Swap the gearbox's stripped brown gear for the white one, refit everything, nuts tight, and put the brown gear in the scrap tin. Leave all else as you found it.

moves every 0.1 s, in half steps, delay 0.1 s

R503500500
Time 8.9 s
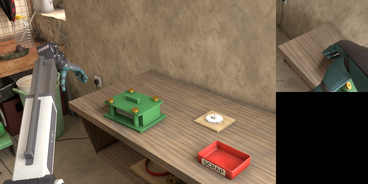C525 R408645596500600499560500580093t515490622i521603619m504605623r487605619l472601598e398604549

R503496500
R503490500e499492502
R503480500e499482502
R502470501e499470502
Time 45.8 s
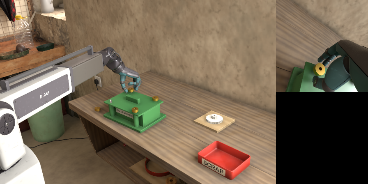C525 R477661605500600500588500548036t515522622i524573623m506573623r492531578l482532570e445608565

R500500500499566502500
R502500501499576502500
R502500501500578500500
R500500500500580500500
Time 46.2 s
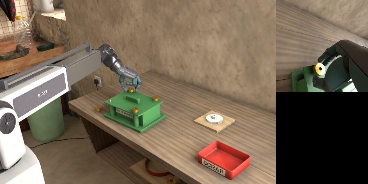C525 R477661605500600500600500499036t515522622i524573623m506573623r492531578l482532570e442608576

R501500498499580502500
R503500500499580502500
R502500501497574500500
R502500501497546500500
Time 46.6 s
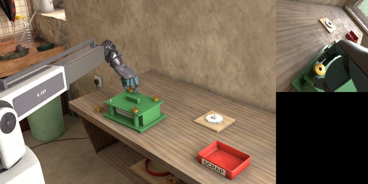C525 R477661605500600501582500443036t515522622i524573623m506573623r492531578l482532570e444608592

hold
hold
hold
hold
R501502498
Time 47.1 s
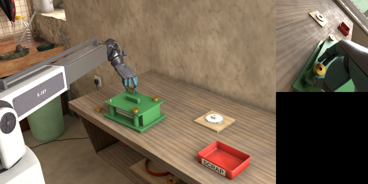C525 R477661605500600500574500432036t515522622i524573623m506573623r492531578l482532570e446608598

hold
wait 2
Rt500503501i500493500m500496500
R501500498500498500500t500504501i500491500m500495500
Rt500504500m500495500
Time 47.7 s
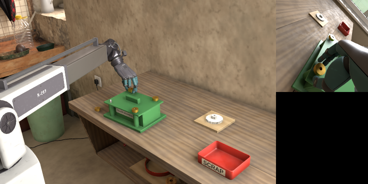C525 R477661605500600500574500432036t515522622i524573623m506573623r492531578l482532570e446609597

R503500500500496500500t500506500m500495500
R502500501502494501500t500505500m500496500
R500500500502490501500t501502499i500496499m500499499
R501500498500474500500t501507497i499492498m500497498r500500498l501500499
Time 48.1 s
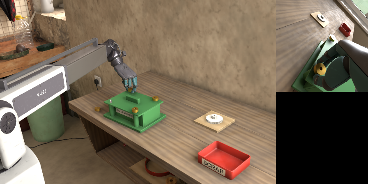C525 R477661605500600500576500435024t515527623i524566623m506566623r492531578l482532570e446609597

R501500498500454500500t501512496i499489498m500494498r500499496l501499496
R503498500500426500500t501514495i499489498m500494498l502499496
R503498500500406500500t501514496r500499496l502499496
R501498498501400498500i498489498m500495498r500499496l501500496
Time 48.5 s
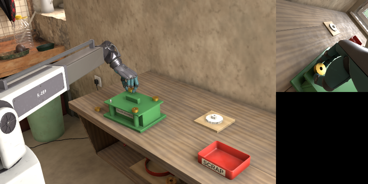C525 R477661605500600500590500457022t515528622i524565623m506565622r492531576l482532568e442609588

R501498498503398500500t502515496i498490498r500499496l501499496
R501498498503396500500r500499496l501499496
R501498498503396500500r500499496l501500496
R501498498502396501500
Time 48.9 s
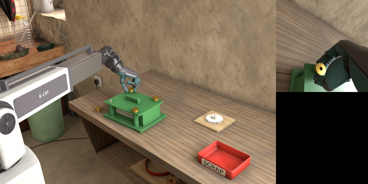C525 R477661605500600499595501532022t515528622i524564623m506565622r492529572l484531563e444608568

R501498498502398501500r500499496l500500498
R503498497502398501500r500499496l500500498
R504498498502396501500
R504498498502394501500
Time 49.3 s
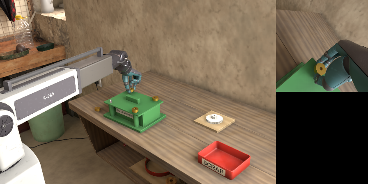C525 R477661605500600499545501589022t514528622i524565623m506565622r492528568l484531559e458608556

R504498498502396501500r500500497
R503498500500396503500
R503498500500396503500
R503498500500394503500
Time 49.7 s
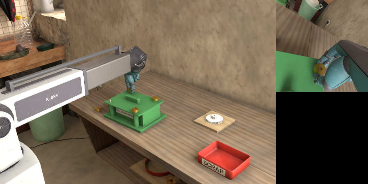C525 R477661605502600500468501595022t515528622i524564623m506565622r492528566l484531557e477608561

R503498500497402503500
R503498500497440503500
hold
hold
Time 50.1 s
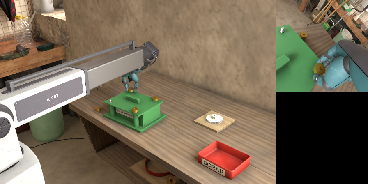C525 R477661605501600501412500547022t516528622i524565623m506564622r492528565l483531557e489609574

hold
Rt500507498i499495499m500498499r500500499
R503498497500504500500t501500500i500499500m500499500r500500501
R503498497500512500500t500499500i500501500m500501500r499500500
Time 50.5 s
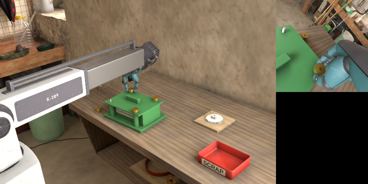C525 R477661605500600500411500546022t516528622i524565623m506564622r492528565l483531557e489609575

R501498498500520500500t500499500r500500499
R501498498500544500500t500499500i500501500m500501500r500500499
R501500498500568500500
R501500498500586500500t501495500i500505500m500505500r500500501
